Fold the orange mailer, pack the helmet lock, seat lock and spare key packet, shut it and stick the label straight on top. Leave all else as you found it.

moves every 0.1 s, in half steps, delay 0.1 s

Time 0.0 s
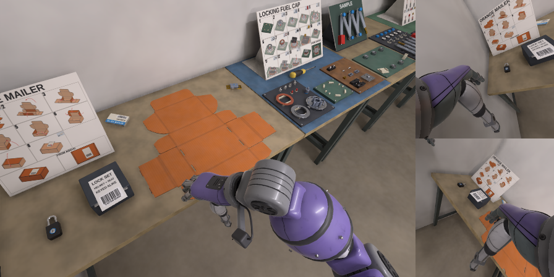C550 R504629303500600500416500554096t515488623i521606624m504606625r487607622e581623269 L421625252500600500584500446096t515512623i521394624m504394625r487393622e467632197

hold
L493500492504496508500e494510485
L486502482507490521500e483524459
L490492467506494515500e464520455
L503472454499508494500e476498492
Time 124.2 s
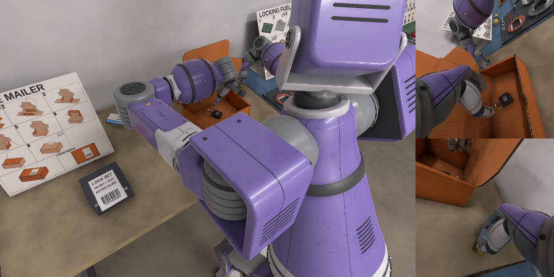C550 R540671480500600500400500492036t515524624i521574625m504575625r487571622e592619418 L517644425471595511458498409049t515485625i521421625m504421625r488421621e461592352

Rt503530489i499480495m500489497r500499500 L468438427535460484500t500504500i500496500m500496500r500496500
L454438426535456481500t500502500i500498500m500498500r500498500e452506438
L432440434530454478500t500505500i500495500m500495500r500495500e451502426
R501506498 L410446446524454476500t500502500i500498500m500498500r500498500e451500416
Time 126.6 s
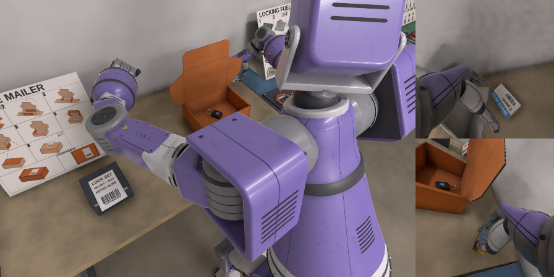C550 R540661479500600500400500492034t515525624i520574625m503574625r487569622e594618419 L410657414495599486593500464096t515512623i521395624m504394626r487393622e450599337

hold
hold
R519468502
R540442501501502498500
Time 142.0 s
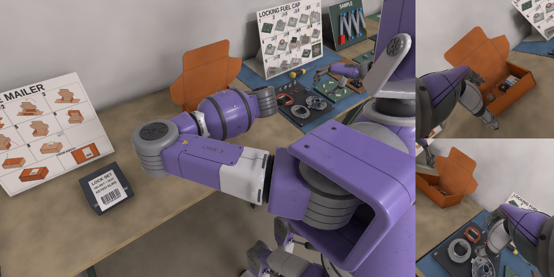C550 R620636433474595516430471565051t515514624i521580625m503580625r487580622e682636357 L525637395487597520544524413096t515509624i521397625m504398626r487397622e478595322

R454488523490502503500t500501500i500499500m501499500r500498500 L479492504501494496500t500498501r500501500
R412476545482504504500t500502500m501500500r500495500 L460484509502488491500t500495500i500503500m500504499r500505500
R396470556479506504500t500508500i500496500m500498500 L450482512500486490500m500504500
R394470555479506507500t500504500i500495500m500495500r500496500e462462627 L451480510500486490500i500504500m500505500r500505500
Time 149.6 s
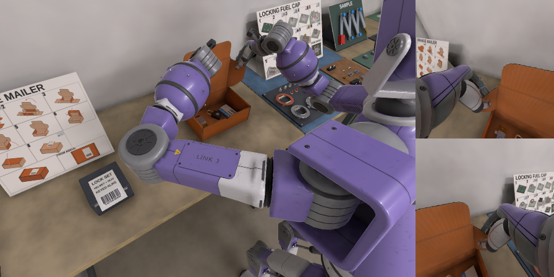C550 R536621451451587502507502600020t515529624i521564624m504563625r487563622e614627408 L482620413515587546596499471016t515469624i521437624m504438625r487437622e474590313

R527448508499468502500t500495501i500505501 L486454479501530498500i500494501e486472456
R516470505499480502500 L490474490501518498500
R506490502500492500500 L495492496
hold
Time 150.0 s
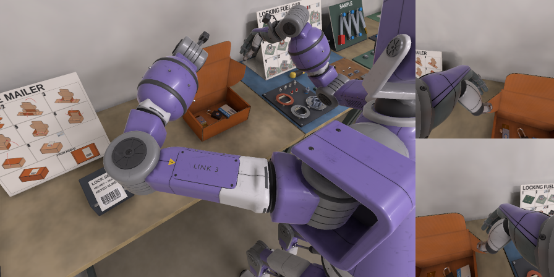C550 R540614452451587494492502600031t514524625i521569625m504569625r488570622e618623411 L481614410522587544590498457029t515475624i521430625m504431625r487430622e472587306

L500500500
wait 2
R522526469508498499500 L534470511491508515500t500502500i500499500m500499500
R542552436514496498500 L569440526484518531500
R544570430510486497500e579552460 L580424544482526537500
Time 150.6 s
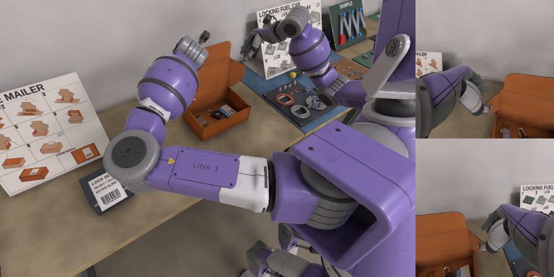C550 R541616449452587496491499600031t515524625i521569625m504569625r488570622e620626410 L483612411520589541590501455030t515475624i521430625m504431625r487430622e473585309

R531582440501476496500 L569430558479530534500
R512596449492466497500 L558438575477534533500e548440598
R502602456484462498500 L553452584478536531500e556444591
R499594462481464498500 L549468591482538529500
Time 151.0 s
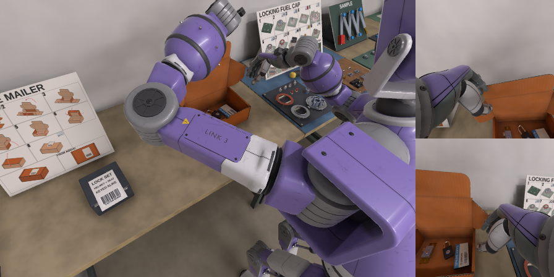C550 R548633436454589491475497597031t515524625i521569625m504569625r488570622e636636401 L497597422503597525576514436032t514477624i521430625m504430625r487430622e480574329

R499584466483470499500 L545482588485538526500
R498552480490482500500 L526496555491524515500
R499518494496494499500 L508500519
R498500499 L497500500502502501500
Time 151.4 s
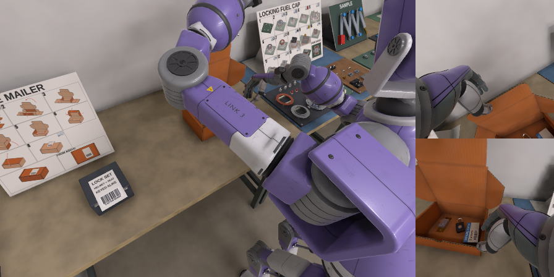C550 R548649429459587472456508589031t515524625i521569625m504569625r488570622e642639396 L505593438491599514555516418032t514477624i521430625m504430625r487430622e492567344

L498500499
hold
hold
hold
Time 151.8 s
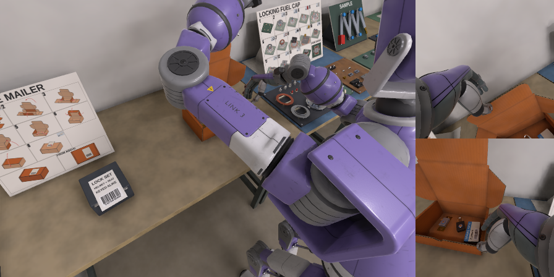C550 R548649428460587472456509589031t515524625i521569625m504569625r488570622e642639396 L505593438490598514554517418032t514477624i521430625m504430625r487430622e492567344

R499514502 L499526502t501500500i500501500r500501500
R498528503 L499552502t501495500i500503500m500502500r500504500
R499528502 L498564503498500499500t500499500i500502500r500503500
R500520500 L498558503t500496500i500505500m500505500r500506500e496524499
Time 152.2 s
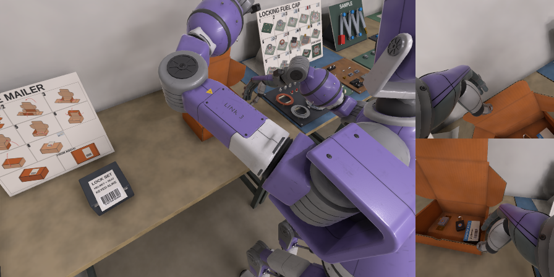C550 R548652429459587472455508589030t515524625i521569625m504569625r488570622e643640395 L505598439490599514554517418030t515476624i521431625m504430625r487431622e491570344

L498540503t500497500i500505500m500505500
R501518498i499503501 L499516502i500505500m500505500r500506500
Lt500497500i500505500m500505500r500506500
Ri499504501 Lt500497500i500505500m500505500r500506499
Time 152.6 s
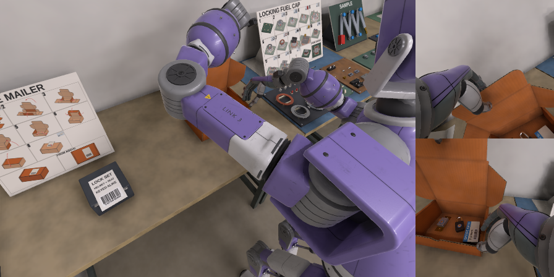C550 R547652429458587473456507589029t515524625i522567624m504569625r488570622e643640394 L505607439491599514555517418021t515472624i521436625m504436625r487437622e491574344

Ri499505501 Lt500497500i500505500m500505500r500506499
Lt500497500i500505500m500505500r500506500
Ri498506502 Lt500496500i500505500m500505500
Li500506500m500505500r500504500
